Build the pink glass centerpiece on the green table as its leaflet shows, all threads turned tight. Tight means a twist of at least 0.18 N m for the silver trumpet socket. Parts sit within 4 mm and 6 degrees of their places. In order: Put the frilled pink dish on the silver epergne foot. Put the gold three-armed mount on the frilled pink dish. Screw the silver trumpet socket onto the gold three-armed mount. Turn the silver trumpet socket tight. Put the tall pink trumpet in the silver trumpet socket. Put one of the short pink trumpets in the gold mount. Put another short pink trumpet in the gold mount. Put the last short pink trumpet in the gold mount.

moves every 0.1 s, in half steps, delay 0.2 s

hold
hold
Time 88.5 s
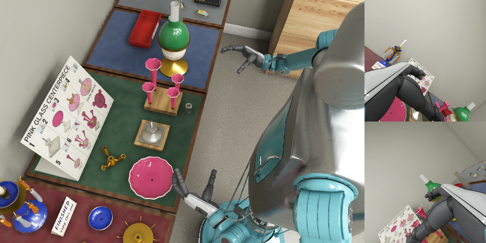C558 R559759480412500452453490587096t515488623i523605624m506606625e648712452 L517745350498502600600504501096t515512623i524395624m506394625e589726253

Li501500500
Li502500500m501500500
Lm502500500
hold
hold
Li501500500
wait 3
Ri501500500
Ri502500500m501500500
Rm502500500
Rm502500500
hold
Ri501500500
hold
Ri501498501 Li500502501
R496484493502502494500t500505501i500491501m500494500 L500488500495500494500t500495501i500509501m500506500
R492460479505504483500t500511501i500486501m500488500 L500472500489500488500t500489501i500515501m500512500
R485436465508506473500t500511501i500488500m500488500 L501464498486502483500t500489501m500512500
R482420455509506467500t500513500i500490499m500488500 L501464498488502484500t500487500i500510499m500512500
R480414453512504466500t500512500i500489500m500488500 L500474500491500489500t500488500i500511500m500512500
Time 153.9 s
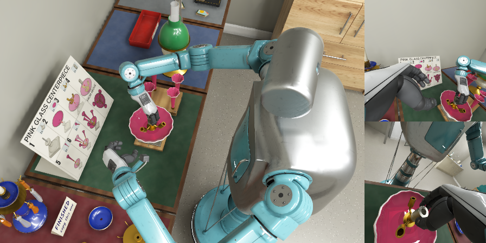C558 R477791430503600500556499417025t515524624i524564626m506564626e526740465 L461742368529565570592500462040t515481625i524426626m506425625e515735272

Rt500509498i499497498m500498498
Rt501513497i499496498m500496497
R499500502500514500500
R500500500500534500500t501510498i499494499
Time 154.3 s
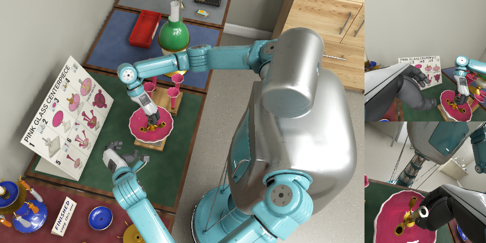C558 R477791429503600501563499422023t515525624i524563625m506562625e524739464 L462742368529565570592500462040t515481625i524426626m506425625e515735272

R500500500500558500500
R500500500500582500500
R499500502500596500500
R501500502500600500500
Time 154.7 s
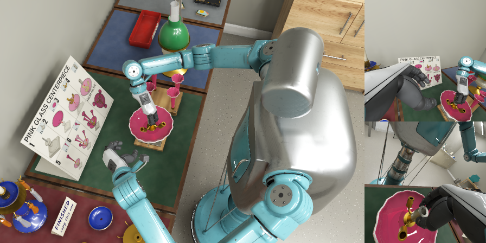C558 R477791429503600501535500406022t514526624i524563626m506562625e529741468 L461742368529565570592500462040t515481625i524426626m506425625e515735272

R502502501500602500500
R502502501500602500500
R502500501500600500500
R502502501499600502500
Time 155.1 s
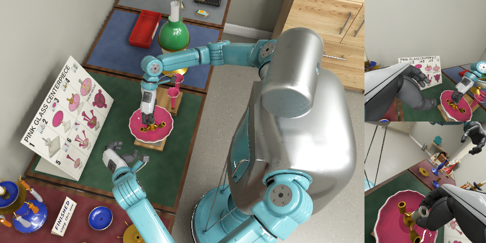C558 R477791430503600499463500407022t514526624i524562626m506563625e545748479 L461742368529565570592500462040t515481625i524426626m506425625e515735272

R502502499499602502500
R502502499500602500500e534548470
R502502499500602500500
R502502499500602500500
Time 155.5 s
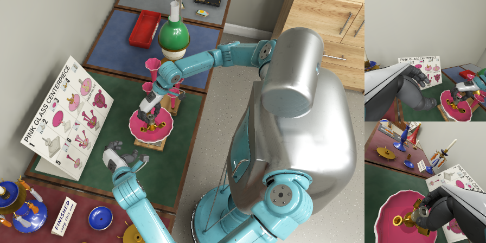C558 R477791430501600497410500456021t513526624i524563626m506563625e556752483 L461742368529565570592500462040t515481625i524426626m506425625e515735272

R503500497500602500500t504510498m500494498
R503500497500602500500
R503502497502602499500
R501502496502602499500
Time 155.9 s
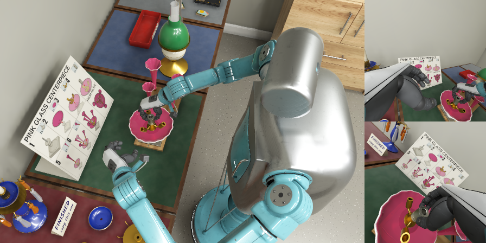C558 R477791430498600496404500528021t514527624i524563626m506563626e558763469 L461742368529565570592500462040t515481625i524426626m506425625e515735272

R502500494502588499500
R502500494502568499500t504509498
R502500494501536498500t502504499i499497499m500497499
R502500494501504498500t500499500i500499500m500500499
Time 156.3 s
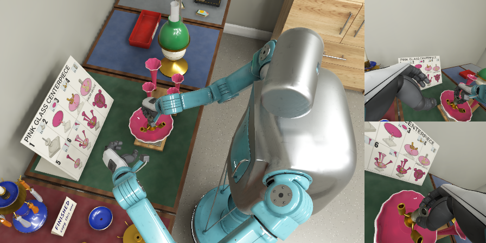C558 R477791430497600498442499582021t514527624i524563626m506563626e551769449 L461742368529565570592500462040t515481625i524426626m506425625e515735272

R499500496501464498500i500501500m500501500e510496536
R499502496501424498500t500498500i500501500m500501500
R501502498500402500500t500497500i500502500m500502500
R501502498500396500500i500502500
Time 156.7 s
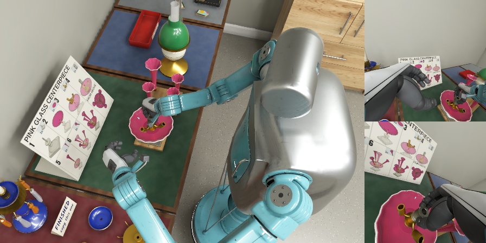C558 R477791430497600498436500577024t514525624i524564626m506565626e550769448 L461742368529565570592500462040t515481625i524426626m506425625e515735272

R501500498500396500500t500499500i500502499m500501499e527462601
R500500500500396500500t500501500i500501500
R499500502498396499500
R499500502499396498500
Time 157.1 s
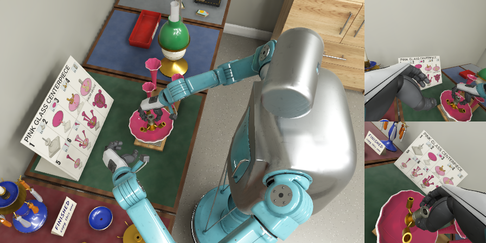C558 R477791429499600498401499512029t514523624i524567626m506567625e558764468 L462742368529565570592500462040t515481625i524426626m506425625e515735272

R499498502498396499500
R498498501498396499500
R498500501500396500500e450468500
R498500501500394500500
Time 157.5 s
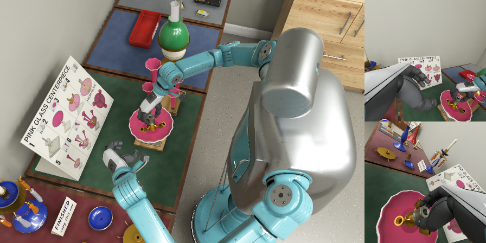C558 R477791430502600498420500440028t514524624i524567626m506567625e556752483 L462742368529565570592500462040t515481625i524426626m506425625e515735272

R498500499498394499500i500502499m500502500
R498498499498396499500
R499498498500396500500t501500500
R501500498500394500500i499500500m500499500
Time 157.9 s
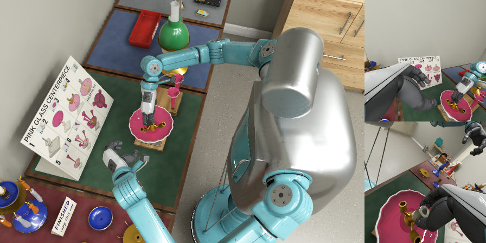C558 R477791430503600499475500403028t514524624i524567626m506568625e544746480 L462742368529565570592500462040t515481625i524426626m506425625e515735272

R501500498500408500500t501504500i499496500m500495500
R501498498500430500500t500499500
R500500500502470501500i500496500m500495500
R500500500502514501500i500496500m500495500
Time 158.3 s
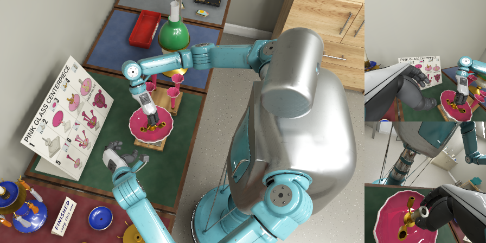C558 R477791430503600500546499411029t515524624i524568625m506568625e528741468 L461742368529565570592500462040t515481625i524426626m506425625e515735272

R499502502502554501500i500496500m500495500
R499502502502582501500i500501500m500498500
R499502502500598500500t500504500i500499500m500499499
R499502504500602500500t501509499i500498499m500497498
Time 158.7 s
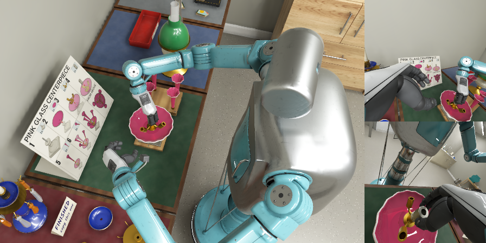C558 R477791429503600501543500410025t515523624i524564625m507563626e529741468 L461742368529565570592500462040t515481625i524426626m506425625e515735272

R501500502499602502500t501511498i499495499m500495498
R501500502499602502500m499494498
R502500501499604502500t501510498i499494499m499492498
R502500501498604501500m499492497
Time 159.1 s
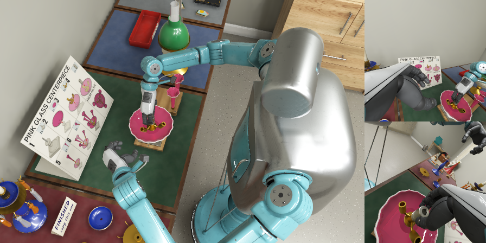C558 R477791430503600499464501407022t515526624i524563625m507563626e544747480 L461742368529565570592500462040t515481625i524426626m506425625e515735272

R502500501498602501500t502509498
R502500501500602500500
R502500499500602500500
R502500499499602502500
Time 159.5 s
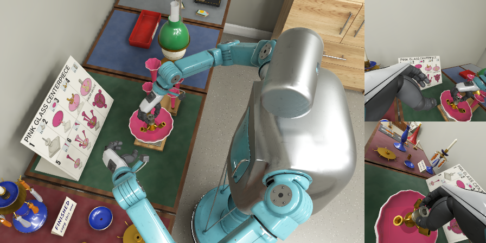C558 R477791430502600497415500447022t514526624i524563626m506563626e556751483 L461742368529565570592500462040t515481625i524426626m506425625e515735272

R502500499499602502500
R502500499500604500500
R502500499502604501500
R503500497502602501500
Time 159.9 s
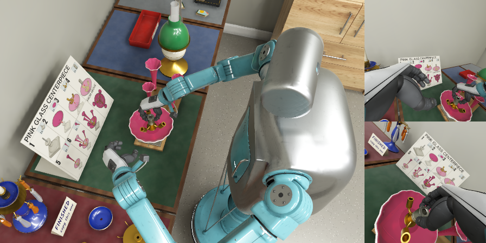C558 R477791430499600496404500527022t515526624i524563626m506563626e557762471 L461742368529565570592500462040t515481625i524426626m506425625e515735272

R503498497502590501500
R503498497500570500500
R502498494500542500500
R502500494500518500500
